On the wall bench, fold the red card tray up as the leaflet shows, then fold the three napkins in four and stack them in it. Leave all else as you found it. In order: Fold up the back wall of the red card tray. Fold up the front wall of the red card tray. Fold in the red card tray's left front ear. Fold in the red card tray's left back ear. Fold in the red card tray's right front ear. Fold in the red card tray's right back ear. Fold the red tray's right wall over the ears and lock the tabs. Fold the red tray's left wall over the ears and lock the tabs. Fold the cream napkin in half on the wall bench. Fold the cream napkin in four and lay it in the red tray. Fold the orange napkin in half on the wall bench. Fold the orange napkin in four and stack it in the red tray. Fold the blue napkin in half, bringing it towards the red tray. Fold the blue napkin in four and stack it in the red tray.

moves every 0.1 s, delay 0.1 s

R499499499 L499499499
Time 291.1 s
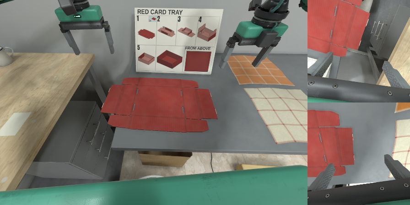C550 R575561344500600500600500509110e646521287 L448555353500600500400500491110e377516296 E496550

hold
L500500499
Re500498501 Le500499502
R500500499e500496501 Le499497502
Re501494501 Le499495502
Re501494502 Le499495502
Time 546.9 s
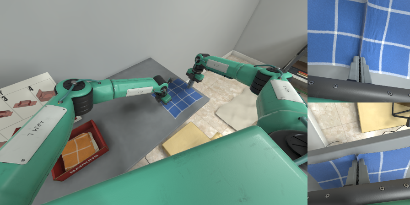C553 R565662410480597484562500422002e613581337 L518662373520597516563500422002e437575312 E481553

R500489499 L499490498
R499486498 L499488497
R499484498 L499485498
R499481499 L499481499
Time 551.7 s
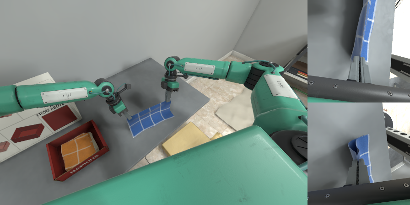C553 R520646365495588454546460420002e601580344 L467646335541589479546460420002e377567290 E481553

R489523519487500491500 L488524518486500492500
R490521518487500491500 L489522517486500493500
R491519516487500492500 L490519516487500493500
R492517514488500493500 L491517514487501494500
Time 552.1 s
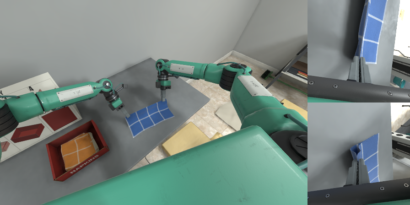C553 R516654372505579438540442429002e586585349 L463655343550579465541442429002e382577291 E481553

R493512511490500493500 L492512511488501494500
R495508509491499494500 L494509508490500495500
R497504505494499496500 L496505504493500497500
R499501501497500498500 L498502501496500499500
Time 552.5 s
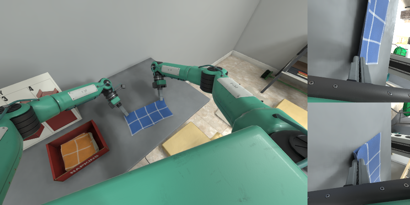C553 R513659377511567427535428439002e566590350 L460660347557567453534428439002e391587294 E481553

R500499499499500499500
L500499499500500500500
hold
L499499499
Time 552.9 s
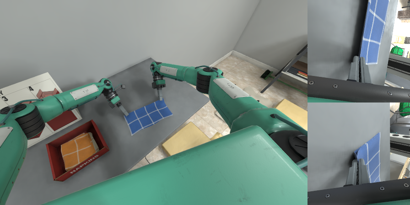C553 R512659378512566426534427441002e561591350 L460660348558566451534427441002e394588296 E481553

R500498499500500500510 L499499499500500500510
R500497499 L499497499
R500495500500500500506 L499495499500500500511
R499493501 L499493501
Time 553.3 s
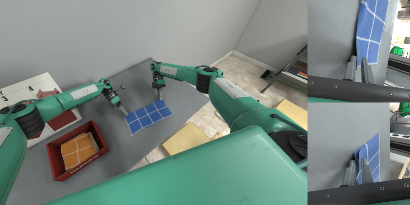C553 R512659378512566426534427441018e561591350 L460659348558566451534427441018e393588295 E481553

R497491502 L498492503
R495488506502500501500 L496488507502500501500
R493485510504500502512 L494485510504500502512
R493482511507500503500 L493481511507500504500
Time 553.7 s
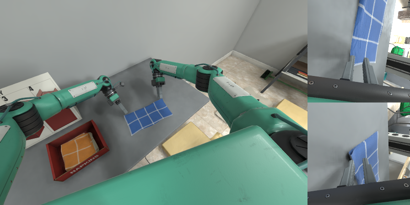C553 R511654381511568427535429439030e560588351 L458655351557568453535429439030e393585296 E481553

R494479510510500505511 L493479510510500505511
R497477506511500506500 L495476506512500506500
R499476502511500506500 L499477502511500506500
R499484500507500504500 L500484500507500504500
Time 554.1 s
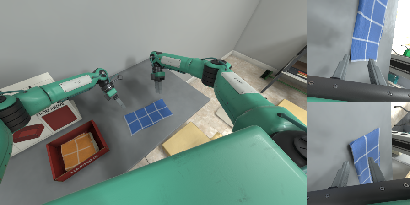C553 R509647384506577437539440431041e566583352 L456647354551577463540440430041e389578295 E481553

R500493500503500502500
hold
R499500499
hold
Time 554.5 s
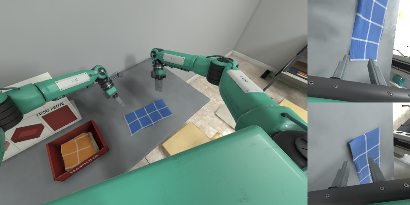C553 R509644385504580440541444428041e572581352 L456645355549580466541444428041e386574295 E481553

hold
R501498497
R501499498
L500499499
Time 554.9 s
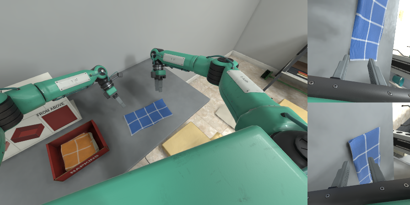C553 R509644384504580440541444428041e572581353 L456645355549580466541444428041e386574295 E481553

hold
R500499498
hold
R502499496501496501503 L502498500500497502503
R506498492504490503500 L504498503499492505500
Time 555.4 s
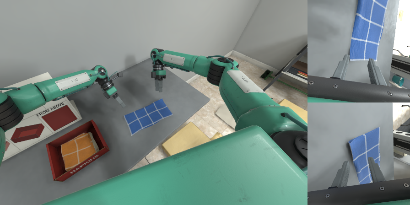C553 R509644384504580440541444428043e572581352 L456645355549580466542444428041e386574295 E481553

R510498488506485504500 L506497505498488507500e506491506
R512498487507484505500 L507496506497486507500e507490507
R511498487507484505503 L507496506497486507503
R511498487506484505500 L507498506498486507500
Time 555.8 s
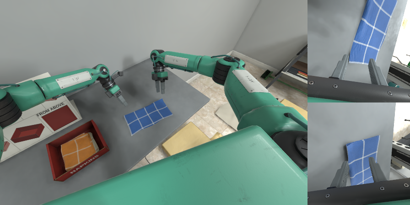C553 R512644380510585448557452433044e578580352 L459644357547583471556446437044e387570296 E481553

R510498486506484505500 L507497506498486507500
R510498485506483505500 L508497506497487507500
R510497483506483505503e518493496 L508497506497487508503
R510498482506484505500 L509498506498486508500
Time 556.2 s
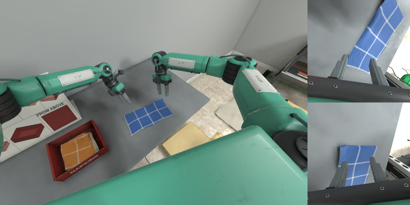C553 R517644374515590460577464447050e590577350 L462643361543587477574451454051e390565299 E481553

R509498482506484505500 L510499505498486507500
R507498480507484505500 L510499506498486507500
R505498478507484505504 L510500506498486508504
R504499477506484505500 L512501504498487508500
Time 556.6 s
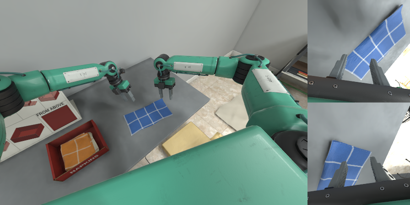C553 R521643367516595473590474464054e598575347 L466643364538591482587459473055e395561302 E481553

R502499476506484505500 L512502503497487507500
R500500475506484505500 L513502503497486507500
R497501474506484505503 L512504502498486507503
R495501474506484505500 L512504501498487507500
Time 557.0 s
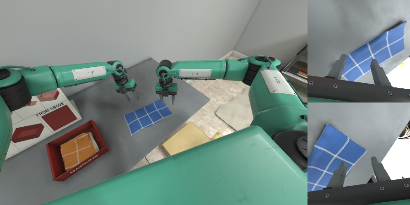C553 R522644357514598485597484484057e604575344 L471644366531594484594468493058e402559306 E481553

R493502475506484505500 L512505500498487507500
R490503476506484505500 L512505500497486508500
R489504478506484505504 L511506499497486508504
R487505481506483505500 L511506498498487507500
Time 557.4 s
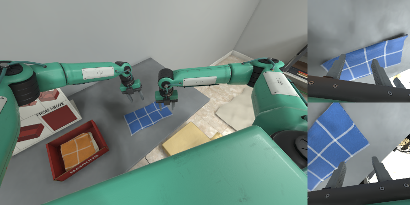C553 R519645347509600497599492506061e605576343 L477647367523596486597479513062e410557309 E481553

R486505484507484505500 L509507496498487507500
R484506485507484505500 L508506496498486507500e520496506
R483507487506484505503 L508506495497486508503
R483508490506484505500 L507505496497487508500
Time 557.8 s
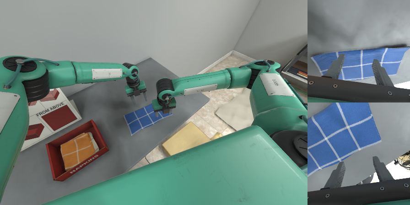C553 R513648341501600508595497530064e603579344 L481650366516598487594489533065e417554311 E481553

R484508492506485505500 L507506495498488507500
R484508493505488504500 L506506495499490505500
R484508494503492503504 L506506494499493503504
R485508494502496501500 L506505495
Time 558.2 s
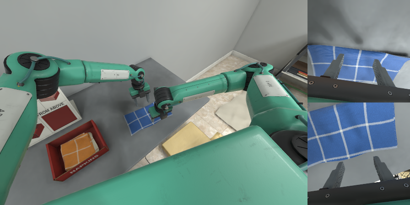C553 R506652338492599514588500548068e599582345 L483653364509598485588499548069e423554313 E481553

R485507495 L506505495
R485507495 L506505495500500500500
R489506495 L505503496
hold
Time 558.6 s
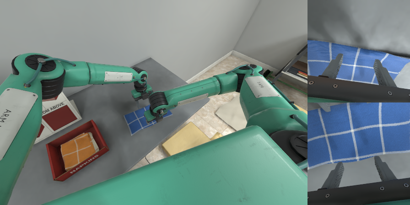C553 R500655336492598515587500549068e594585346 L486656363509598485587500549068e425556313 E481553

hold
hold
R499499499
hold
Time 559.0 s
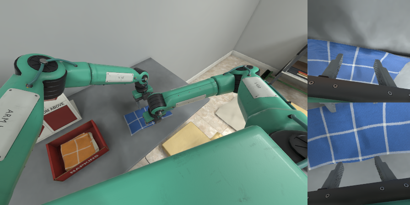C553 R500656336492598515587500549068e593585346 L487656363509598485587500549068e425556313 E481553

R498499501 L498499499
hold
hold
L499499499
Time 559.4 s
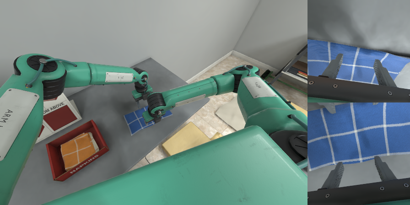C553 R500656337492598515587500549068e593585346 L486656363509598485587500549068e425556313 E481553

hold
R500500499 L499500499
R501505500 L497505499
R503511501 L495511500
R503513501 L496513500
R501512500 L499512499
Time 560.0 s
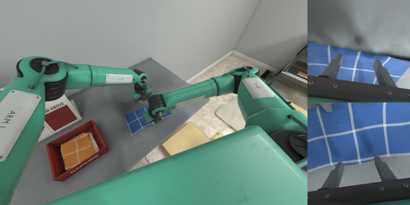C553 R501660337492598515587500549068e594587345 L485660363509598485587500549068e425559313 E481553

R500510499 L500510498
R499507498 L499507498
R499503499 L499503498e500510500
R499501499
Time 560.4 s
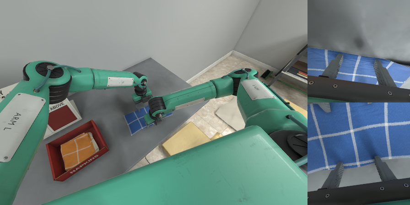C553 R501663337492598515587500549068e594588345 L485663363509598485587500549068e425561313 E481553

L499501499
hold
R500501499500500500494 L500501499500500500493
hold
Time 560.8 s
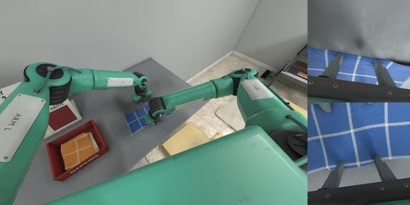C553 R501663338491598515587500549062e594588345 L485663364508598485587500549061e425562313 E481553

hold
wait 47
R500501499500500500491 L499501498500500500492
hold
hold
